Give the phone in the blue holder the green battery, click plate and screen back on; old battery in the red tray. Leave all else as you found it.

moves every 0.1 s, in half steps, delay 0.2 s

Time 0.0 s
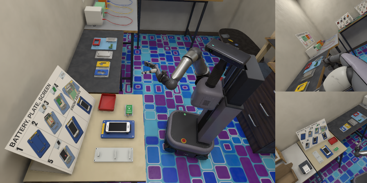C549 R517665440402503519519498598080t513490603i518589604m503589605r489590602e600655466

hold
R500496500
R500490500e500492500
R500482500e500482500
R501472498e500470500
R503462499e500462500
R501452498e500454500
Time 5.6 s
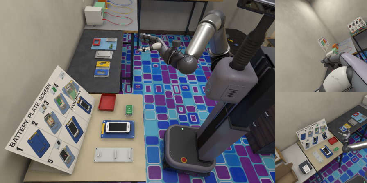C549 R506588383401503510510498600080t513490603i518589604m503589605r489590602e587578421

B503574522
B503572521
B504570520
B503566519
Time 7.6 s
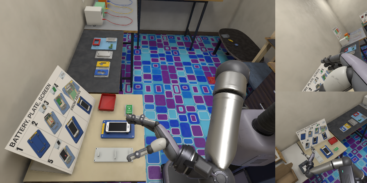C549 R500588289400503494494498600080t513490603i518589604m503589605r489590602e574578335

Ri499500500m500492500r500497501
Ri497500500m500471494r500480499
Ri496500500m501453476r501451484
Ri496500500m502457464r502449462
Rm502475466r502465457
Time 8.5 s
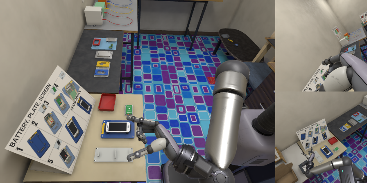C549 R500588289400503494494498600060t513489603i513588604m505537567r491533561e574578335

R500512509499500497500t500512501i500488501
R496528521501500494500t500512501i500488501
R494550537500500487500t500513500i500492499r500500499
R491570552500500482500t500502500i500503499
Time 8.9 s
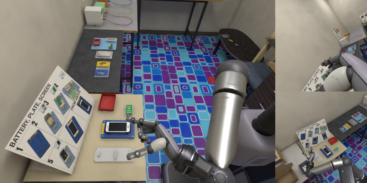C549 R500588290400504494494498600052t513494604i513582606m505537563r491534556e573578335

R489588564500502478500t500514500i500489500m500499499r500500498
R487600572501502476500t500502500i500499500m500499500r501500500
R487604577501502476500t501517499i501483499m500500499r500500499
R487606577499502475500t500497500i500502500m500500501r500500501
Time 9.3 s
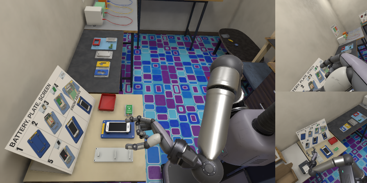C549 R499601299401514495494499600033t513508605i513571606m505537562r491534555e569578344

R487606577499502475500i500503500
R487606577500502473500
R487606577500502473500
R487606577500502473500
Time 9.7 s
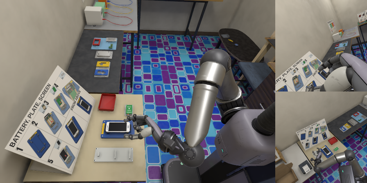C549 R497620312404528495495499600031t513509605i513570606m505536563r492534555e564580353

R487606577500502473500
R487606577500500473500
R487606577500500473500
R487606577500502473500
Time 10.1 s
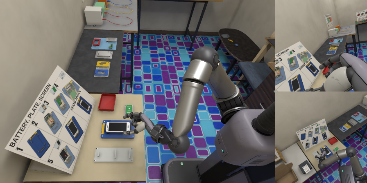C549 R495636323409540496496500600034t513507605i513572606m505536563r492534556e561584360

R487606577501502476500
R488604575501502476500
R488598571500500478500
R490586562499500479500
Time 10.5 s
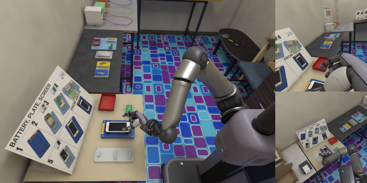C549 R493654337416554497496500600034t513507605i513572606m505536563r492534556e556590368

R492564546499500484500
R495544531501502489500
R499522515501502494500
hold
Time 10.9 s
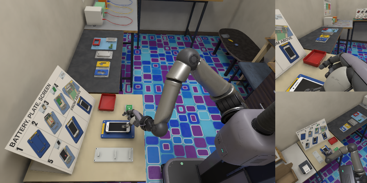C549 R491670348423563496496501600034t513507605i513572606m505536563r492534556e553596374

hold
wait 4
R502496496
hold
hold
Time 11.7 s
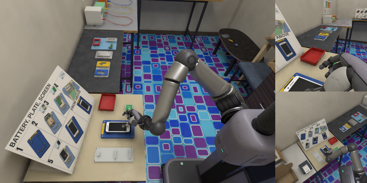C549 R491673350425566497497501600034t513507605i513572606m505536563r492534556e553597375

hold
R495514497501500498500
R486530497500500496500
R474552498501500494500
R469564500501500494500
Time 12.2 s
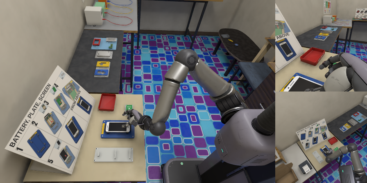C549 R491673350425566497497501600034t513507605i513572606m505536563r492534556e552597374

R471562499501500494500
R479550498501500494500
R488534498
R495524497
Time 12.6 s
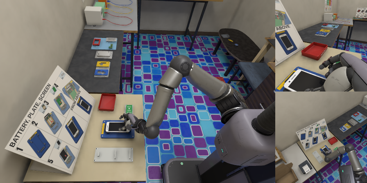C549 R486683350427568498497501600034t513507605i513572606m505536563r492534556e548603371

R499514497
hold
hold
Rt500505500i500496500m500500499
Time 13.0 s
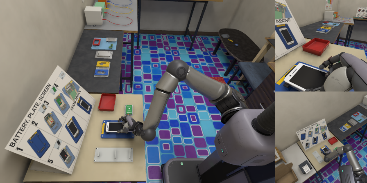C549 R484688350428570498498500600034t513507605i513572606m505536563r492534556e545607370

Rt500507500i500493500m500500498r500500498
hold
Rt500508499i500493499m500500498r500500497
Rt500510499i500491499m500500498
Rt499510498i500490498m500500497r500500498
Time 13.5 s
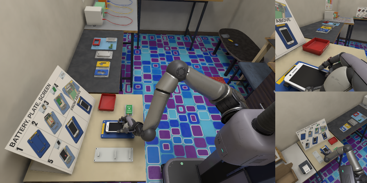C549 R484688350428570498498500600028t514511605i513567606m505536561r492534554e545607370

Rt500511498i501489498
Rt500512498i501488498m500500498r500501498
Rt500514498i501486498m500500498
Rt500515498i501485498
hold
R501496498t500517497i501483497m500501499r500500499
R500494500497498501500t500518497i501482497
Rt500519496i501481496m500501499r500500498
R503492499t501521496i502479496m500500499
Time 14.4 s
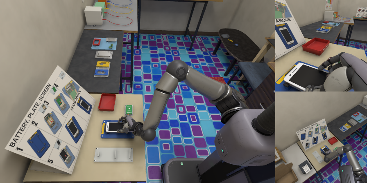C549 R484688350428570498498500600026t514513605i513567605m505537556r492535550e545607370

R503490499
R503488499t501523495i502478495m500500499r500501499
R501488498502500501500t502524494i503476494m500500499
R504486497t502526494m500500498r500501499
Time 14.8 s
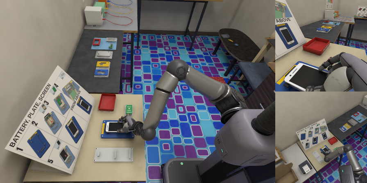C549 R484688350428570497497502600026t513513605i513567605m505537555r492535549e546607371

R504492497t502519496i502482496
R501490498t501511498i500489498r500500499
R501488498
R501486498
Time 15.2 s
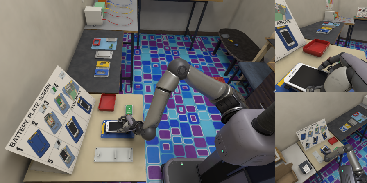C549 R484686350428569497497501600026t512513605i514567606m505537553r492536548e546606371

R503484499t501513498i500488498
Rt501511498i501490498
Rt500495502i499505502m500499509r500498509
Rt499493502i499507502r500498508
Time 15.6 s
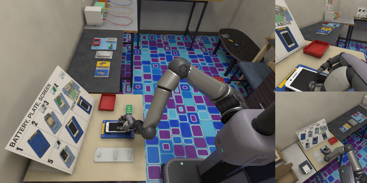C549 R484684350428569497497501600011t513523603i514556604m505537553r492536547e547605371

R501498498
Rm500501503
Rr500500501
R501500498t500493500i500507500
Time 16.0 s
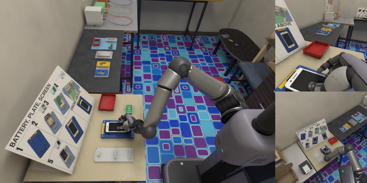C549 R484684350428570497497501600015t513520604i513560605m505536561r492534554e547604371

R501504498t500493500
R501508498t500493500i500507500
R501510498t500495500
R501512498t500496500i500503500
R501512498
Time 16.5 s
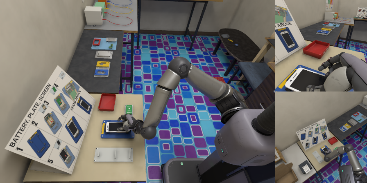C549 R484684350428570497497501600026t513513605i513567605m505537562r492534555e547605371

R503510499t500496500i500503500
R503510499t500497500
R503508499t500496500i499504500
hold
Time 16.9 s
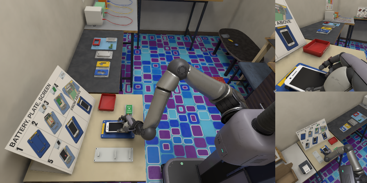C549 R484687350428570497497501600031t512509605i513570605m505537562r492534555e546606370

Ri500502500
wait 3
R506492496t500503500i500497500
R511484497502502501500t501511500i501488500m500500498r500500499
R516482495t500504500i500495500m500499500r500500499
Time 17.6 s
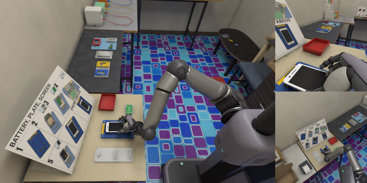C549 R484688350428570497497501600037t512505605i513573605m505537562r492534555e546607370

R521484495t500499500i500502500m500500501r500500501
R516490495m500500501r500500501
hold
hold
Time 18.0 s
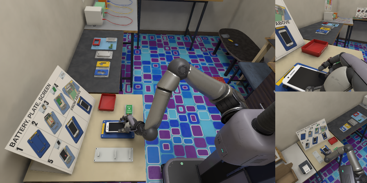C549 R486686349428569498498500600028t513511605i513567605m505536562r492534555e547605370

hold
R491504500500496500500
R483510502501492498500
R480516503501492498500
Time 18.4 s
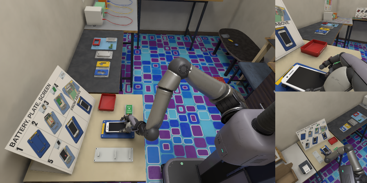C549 R487685349428569498498500600034t512507605i513572605m505537562r492534556e547604370

R486516502
R493510501
hold
hold
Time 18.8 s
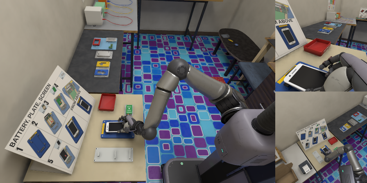C549 R484688350429570496494500600034t512507605i513572605m505537562r492534556e546606371

hold
Rt500508500i500492500
Rt500502500i500498500
Rt500507500i500493500m500500499r500500499
Rt501513498i501489498m500500497r500500497
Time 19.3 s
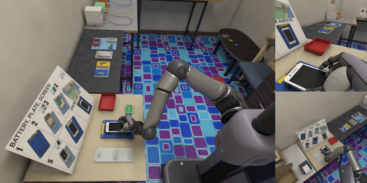C549 R484688350429570496494500600030t513509605i513569606m505537562r492534556e546606371

Rt501516498i501486498
R501500498m500500497
Rm500500497r500500498
Rr500500498
Rm500500497r500500498
hold
Rm500500498r500500498
Rm500500498
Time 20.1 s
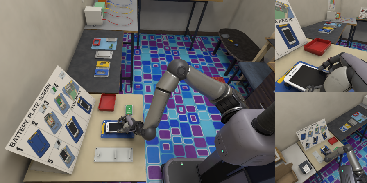C549 R484688350429570496494500600026t513512605i513567605m505537556r492534551e546606371

hold
R501498498m500501498r500501498
R501496498
R501492498
R501488498
R501484498r500501499
R501480498
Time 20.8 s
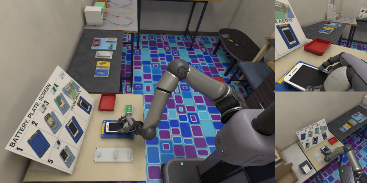C549 R484687350429570496494500600027t513513605i513567605m505538553r492535548e546606371

R501480498
R501482498
R503488499
hold
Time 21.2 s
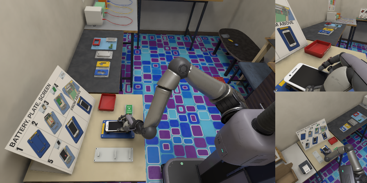C549 R484685350429570496494500600027t513513605i513567605m505538553r492536547e547605371

hold
hold
R504498484499500502500
R510498467
R518498435500502504500
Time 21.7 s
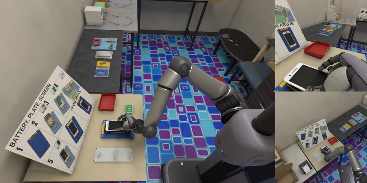C549 R484684350429570496494500600027t513513605i513567605m505538553r492536547e547604371

R526498410500504504500
R530498389
R532500381498504499500
R533510384
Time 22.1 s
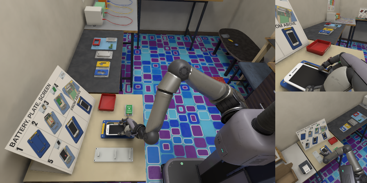C549 R486684341427569496495500600027t513513605i513567605m505538553r492536547e546604365

R529522396498504495500
R523534424500502496500
R514538451
R507534477
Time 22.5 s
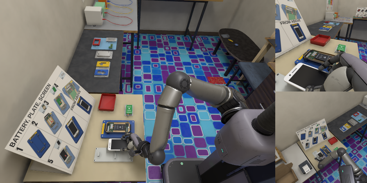C549 R491685322428569497497501600027t513513605i513567605m505538553r492536547e543608351

R505526489
R502514496
hold
hold
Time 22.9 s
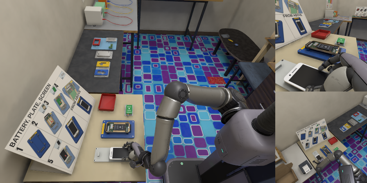C549 R493691316429570498498501600027t513513605i513567605m505538553r492536547e542613345

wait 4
R502498501
hold
hold
hold
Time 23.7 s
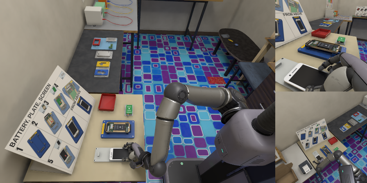C549 R493692316429570498497501600027t513513605i513567605m505538553r492536547e542614345

hold
Rt500509499i501491499m500499502r500500502
Rt499500500i500499500m500500505r500498505
Rt499494500i499505500m500498507r500498506
Rt499493500i499506500m500499507r500499507
Ri500507500m500500505
Ri500503500
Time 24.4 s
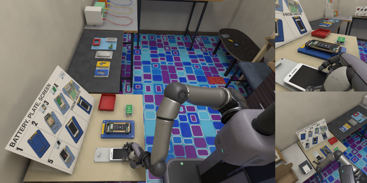C549 R493692316429570498497501600027t513512605i513567605m505537557r492534551e542614345

Rr500500501
Rt501500500
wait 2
R501488503
R497476510t500502500i500496500
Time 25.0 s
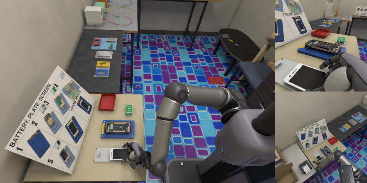C549 R493692316429570498497501600036t513506605i513573605m505537562r492534556e542614345

R490460528t500510500i500488500
R482454549501502503500
R471462573t500509500i500488500e506474562
R463478589502502505500t500509500i500494500
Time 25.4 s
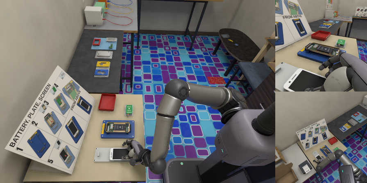C549 R491687320429570498498501600025t513513605i512564606m505537562r492534556e543610349

R460492599502502501500t500502500i500498500
R457498601503502499500t500504499i501493499m500500499r500500499
R461500597502502496500t500503500i500498500m500499500
R463502589503502495500t500505499i500495499
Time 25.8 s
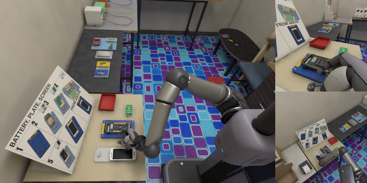C549 R486684333428569499499500600016t513519605i513559606m505537562r492534556e543608358

R473506569t501510498i501492498m500500498r500500498
R480506548t500501500i500501500m500501500r500500501
R491504527m500500501
hold
